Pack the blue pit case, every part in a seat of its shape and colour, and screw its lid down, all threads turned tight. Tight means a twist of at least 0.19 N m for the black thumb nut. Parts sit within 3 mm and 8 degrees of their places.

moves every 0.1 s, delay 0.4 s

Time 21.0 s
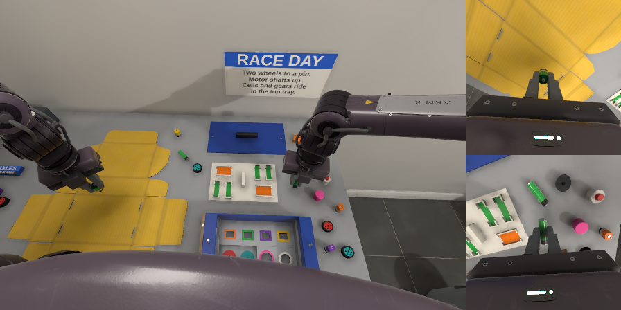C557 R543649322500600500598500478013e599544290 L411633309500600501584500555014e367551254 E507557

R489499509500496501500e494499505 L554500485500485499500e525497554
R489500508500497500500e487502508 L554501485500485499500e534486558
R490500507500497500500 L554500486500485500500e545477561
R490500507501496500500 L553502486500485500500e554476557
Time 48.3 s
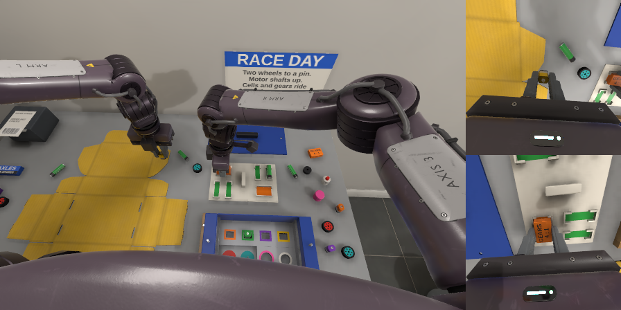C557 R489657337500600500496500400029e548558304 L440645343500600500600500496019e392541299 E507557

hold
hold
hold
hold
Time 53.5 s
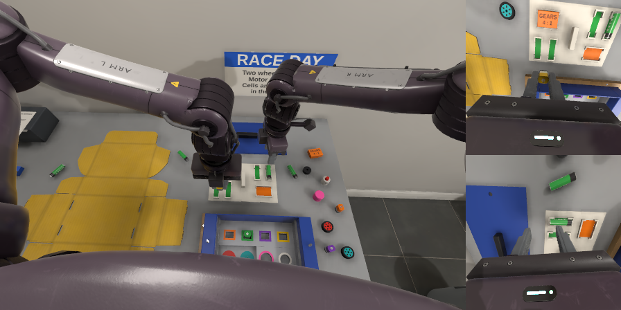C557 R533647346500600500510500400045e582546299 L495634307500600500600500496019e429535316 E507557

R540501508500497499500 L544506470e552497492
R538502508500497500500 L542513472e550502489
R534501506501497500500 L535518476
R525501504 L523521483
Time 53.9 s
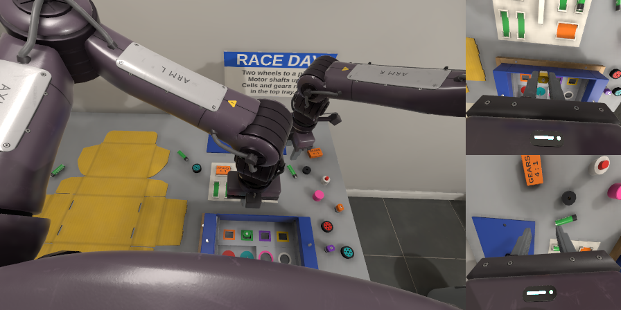C557 R552648350500600500515500401045e589545295 L515634294499600500600501496019e452536316 E507557

R516500504500499500500 L512520491e514520497
R508500502 L504514496e505518500
R503499501500499499500 L500507498e502509500
R501499499 L499502499
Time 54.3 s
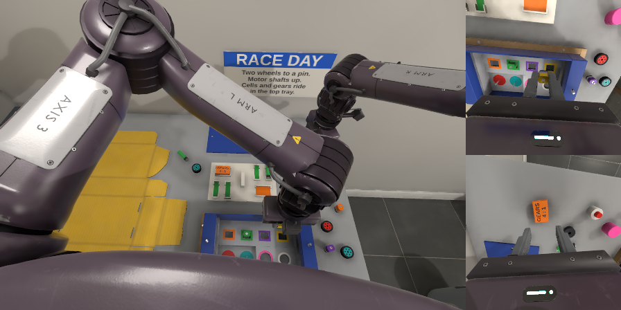C557 R565649353500600500519500402045e593545292 L529640285499600500600501496019e470540312 E507557

L499500499
hold
hold
hold
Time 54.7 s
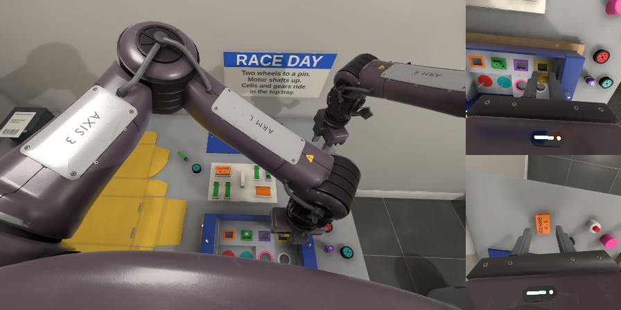C557 R569650354500600500521500402045e593545292 L531646283500600500600500496019e472545311 E507557

hold
R497499499 L498499499
L497500500
hold
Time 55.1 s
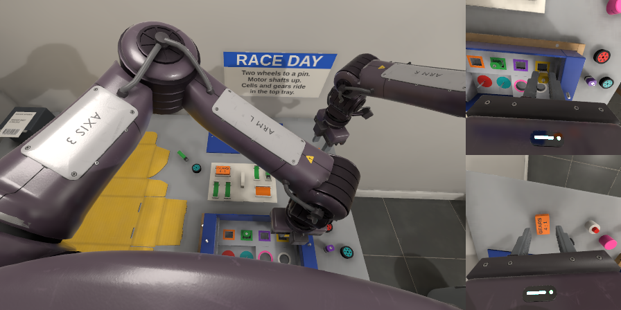C557 R569649354500600500521500402045e593545292 L531646283500600500600500496019e472545311 E507557

R498499499
L499499499
hold
hold
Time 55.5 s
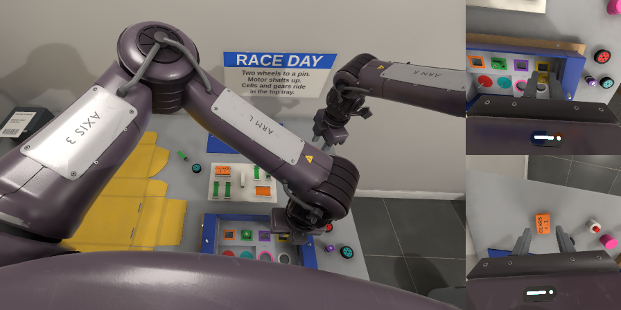C557 R569649354500600500521500402045e593545293 L531646284500600500600500496019e471545312 E507557

hold
hold
hold
hold
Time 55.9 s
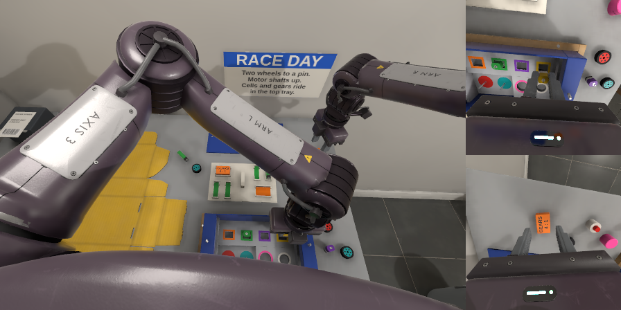C557 R568649354500600500521500402045e593545293 L531646284500600500600500496019e471545312 E507557

hold
hold
hold
hold
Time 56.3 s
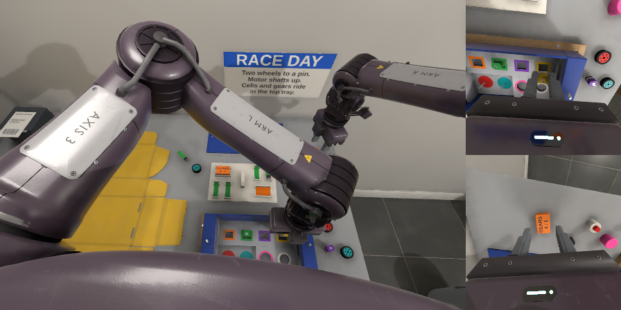C557 R568649354500600500521500402045e593545293 L531646284500600500600500496019e471544312 E507557

hold
hold
hold
hold
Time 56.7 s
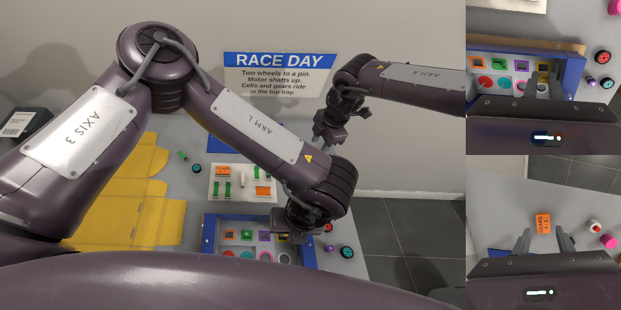C557 R568649354500600500521500402045e593545293 L531646284500600500600500496019e471544312 E507557

hold
hold
hold
hold
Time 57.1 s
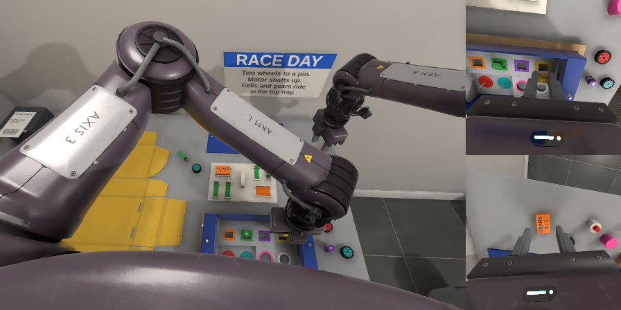C557 R568649354500600500521500402045e593545293 L531646284500600500600500496019e471545312 E507557

hold
hold
hold
hold
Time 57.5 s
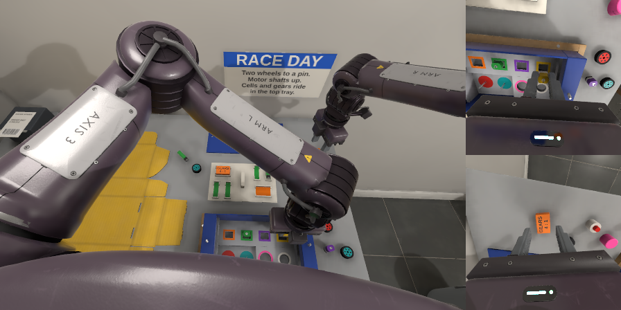C557 R568649354500600500521500402045e593545293 L531646284500600500600500496019e471545312 E507557

hold
hold
hold
hold
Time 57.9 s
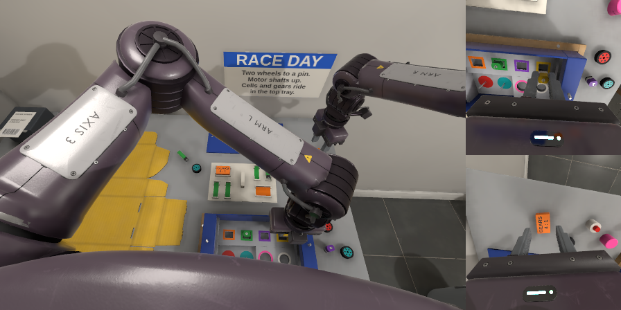C557 R568649354500600500521500402045e593545293 L531646284500600500600500496019e471545312 E507557

hold
hold
hold
hold
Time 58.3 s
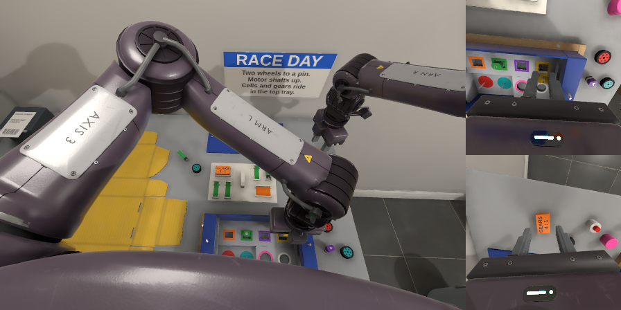C557 R568649354500600500521500402045e593545293 L531646284500600500600500496019e471545312 E507557

hold
hold
hold
hold
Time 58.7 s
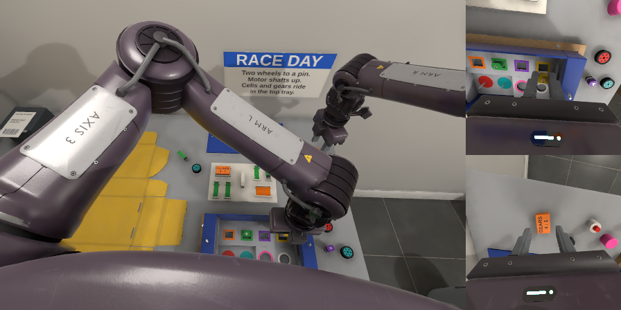C557 R568649354500600500521500402045e593545293 L531646284500600500600500496019e471545312 E507557

hold
hold
hold
hold
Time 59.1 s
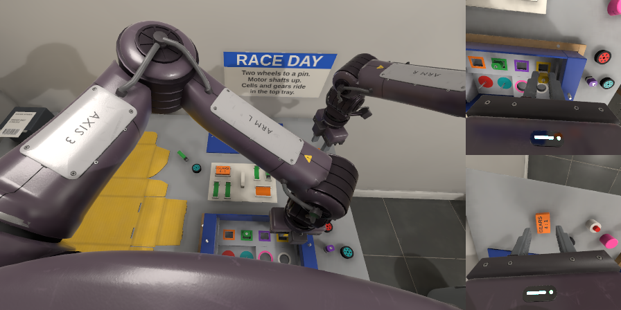C557 R568649354500600500521500402045e593545293 L531646284500600500600500496019e471545312 E507557

hold
hold
hold
hold
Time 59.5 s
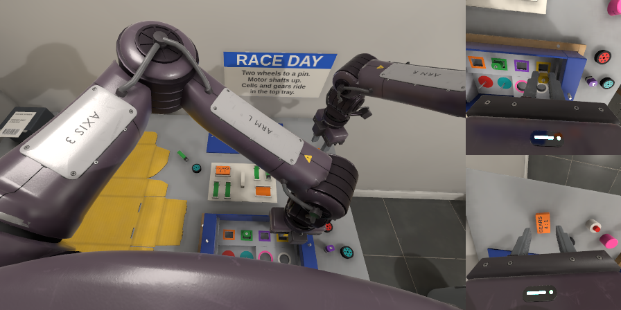C557 R568649354500600500521500402045e593545293 L531646284500600500600500496019e471545312 E507557

hold
hold
hold
hold
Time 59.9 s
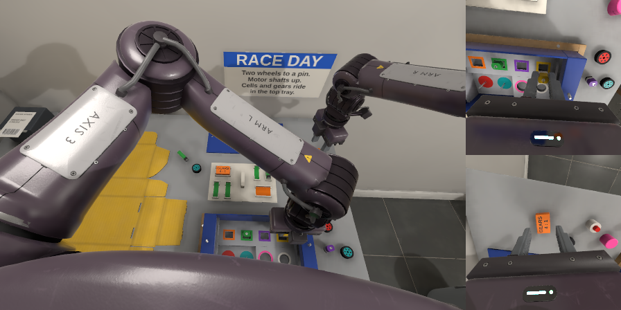C557 R568649354500600500521500402045e593545293 L531646284500600500600500496019e471545312 E507557

hold
hold
hold
hold
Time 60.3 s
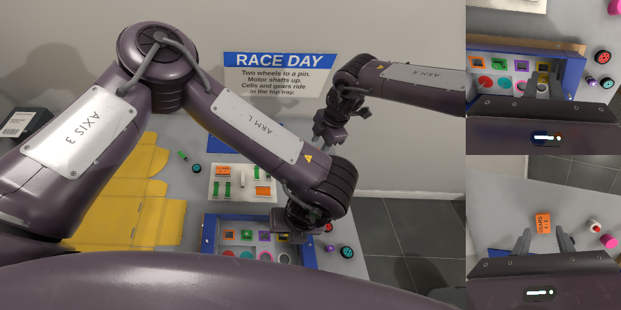C557 R568649354500600500521500402045e593545293 L531646284500600500600500496019e471545312 E507557

hold
hold
hold
hold
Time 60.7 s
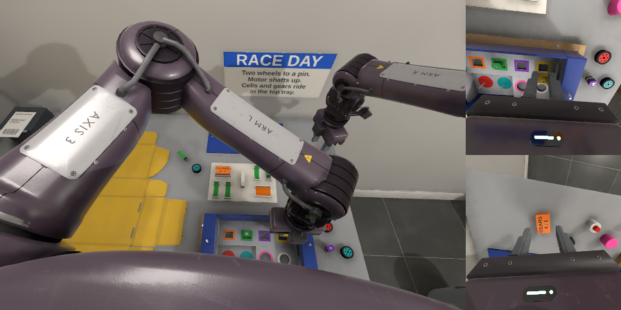C557 R568649354500600500521500402045e593545293 L531646284500600500600500496019e471545312 E507557

hold
hold
hold
hold
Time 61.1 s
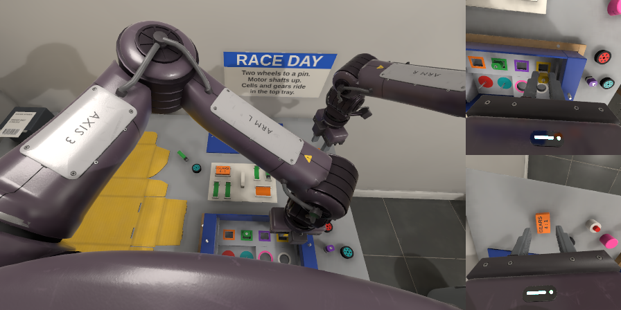C557 R568649354500600500521500402045e593545293 L531646284500600500600500496019e471545312 E507557

hold
hold
hold
hold
